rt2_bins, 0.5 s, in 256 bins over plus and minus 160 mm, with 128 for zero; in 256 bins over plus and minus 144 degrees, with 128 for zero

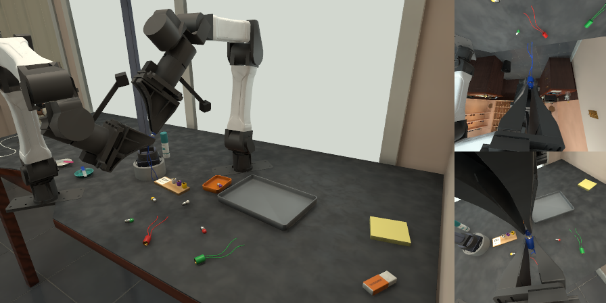R 284 20 220, -29 74 -60, 92 39 4, 13. L 274 39 239, 30 -62 -72, 94 33 11, 9. Camera 947 42 444, -90 21 -38, 25 97 -5

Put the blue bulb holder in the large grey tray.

0 128 128 128 128 128 128 245 126 128 127 158 104 78 237
